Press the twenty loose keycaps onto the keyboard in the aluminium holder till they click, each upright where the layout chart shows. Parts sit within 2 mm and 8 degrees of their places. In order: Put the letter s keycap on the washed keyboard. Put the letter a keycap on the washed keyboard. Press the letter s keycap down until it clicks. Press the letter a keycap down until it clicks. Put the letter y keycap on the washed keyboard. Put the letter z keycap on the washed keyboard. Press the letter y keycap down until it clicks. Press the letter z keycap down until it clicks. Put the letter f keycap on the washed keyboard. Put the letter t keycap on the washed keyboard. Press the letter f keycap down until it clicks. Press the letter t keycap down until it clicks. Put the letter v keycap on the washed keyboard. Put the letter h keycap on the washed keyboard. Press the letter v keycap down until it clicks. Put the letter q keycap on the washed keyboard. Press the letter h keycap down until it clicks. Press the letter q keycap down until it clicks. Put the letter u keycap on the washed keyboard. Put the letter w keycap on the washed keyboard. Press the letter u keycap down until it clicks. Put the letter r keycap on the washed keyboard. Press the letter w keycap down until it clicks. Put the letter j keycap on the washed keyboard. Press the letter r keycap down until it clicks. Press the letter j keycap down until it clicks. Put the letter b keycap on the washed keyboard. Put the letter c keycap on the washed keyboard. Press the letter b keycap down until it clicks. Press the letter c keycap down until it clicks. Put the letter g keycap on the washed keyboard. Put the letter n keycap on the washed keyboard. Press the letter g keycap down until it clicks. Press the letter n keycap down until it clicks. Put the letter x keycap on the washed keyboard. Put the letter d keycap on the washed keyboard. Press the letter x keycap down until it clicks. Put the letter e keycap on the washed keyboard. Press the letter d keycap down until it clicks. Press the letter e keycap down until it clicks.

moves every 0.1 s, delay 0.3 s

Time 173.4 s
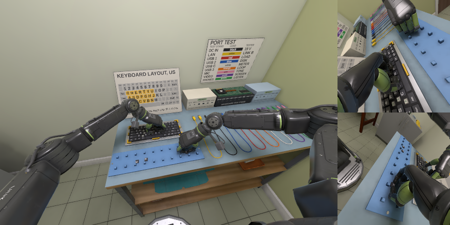C540 R522630323500600500401500486004t518533606i518559608m507544568r490540561l479540555e608553299 L481625353498600501402498480015t517474606i517432608m506456574r490459565l478461559e416579289

R499489500m500500497l500501498 L498506499e502504500
R499488499 L499508499
R499491499m500501498r500501499l500501499 L498510498i500500501
R498495499 L497511498
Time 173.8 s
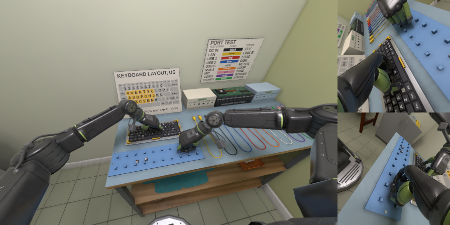C540 R522628324500600500401500486004t518533606i518559609m507544565r490541558l479540552e608552298 L476626353490599507402492480014t517474606i517432607m506456574r490460566l479461559e411576288

R498497500
Rr499501499 Li499498503
Li499497504
hold
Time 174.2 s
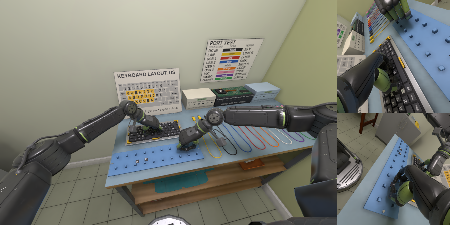C540 R522625324500600500401500486004t518533606i518559609m507545563r490541557l478541551e608551298 L476627354492599508402493480013t517474606i518434605m506456574r490460566l479461560e411577288

R500499500 L496508498i499497505
R505498505 L497499498i499496505
R509496510 L498490497t500499500i499497503
R505495515500499500500 L498488489499500501500t500497499i500502499r500500499l500500499
R498495517 L498489478499501499500t500494499i501506497m500500497r500500497l500500498
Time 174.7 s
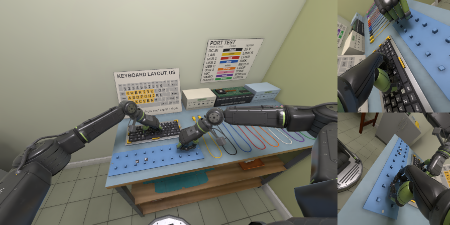C540 R522624325500600500401500486004t518533606i518559609m507545563r490542556l478541551e608551299 L476626353492599508402493480014t517474606i517434607m506456574r490460566l479461560e412577288

R490496517e486497513 L496492466498502498500t500493498i501507497l501500497
R484496516500499499500 L495494457498502497500t500501500i500501500m500500501r500500501l500500501
R479497516 L495497453497502496500t500503501i499498501
R475498515500499500500 L496500453497502496500e475506479
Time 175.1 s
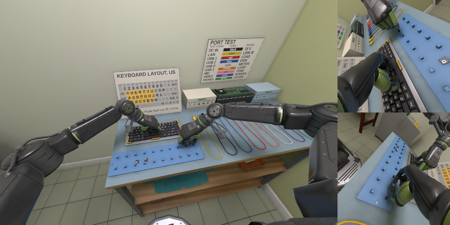C540 R523623331500600500401500485004t518533606i518559609m507545563r490542556l478541551e607552298 L475622346492599506402493481008t517469605i518436607m506456572r490460564l479461558e408576286

R469498515 L497502458497502496500i500499501e479504481
R464499513501499500500 L497505464497502497500e483504483
R458499512e463501520 L498505474498502498500
R453500512501499500500e457502520 L498505481
